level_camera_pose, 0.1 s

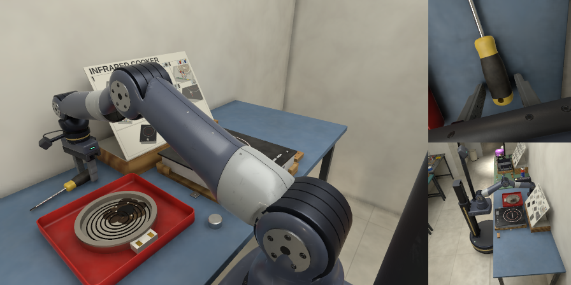R -393 460 694, 0 100 -1, -86 1 51, 50. Base. Camera 466, 0 45 89, 100 0 0
R402615423500600499414501551050 B500500500

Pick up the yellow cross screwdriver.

R402616423500600499414501551050
